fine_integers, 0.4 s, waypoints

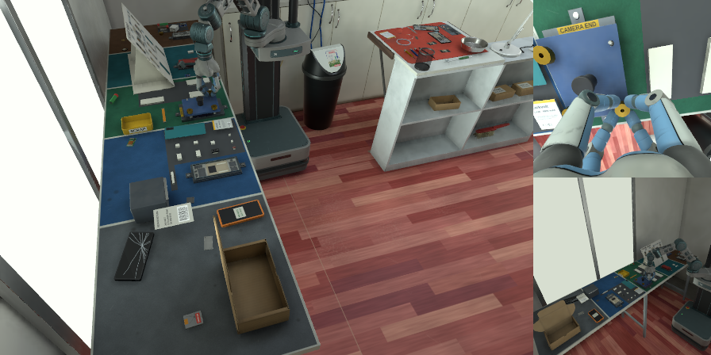R 475 -433 63, 0 0 -100, -54 84 0, 19, tips 0 -18 157, 18 0 157, 0 20 157, -20 0 157. Base. Camera 1876 -621 933, -67 22 -71, 31 95 0
47458,-43268,6261,8914,-30113,-4,1884,0,-1771,15717,1815,0,15701,0,2013,15686,-1965,0,15697,0,0,0

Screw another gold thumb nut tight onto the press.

47462,-43284,5416,8908,-30118,4,382,0,-49,14863,-986,100,13901,-100,-964,13895,932,100,13897,-11,0,0
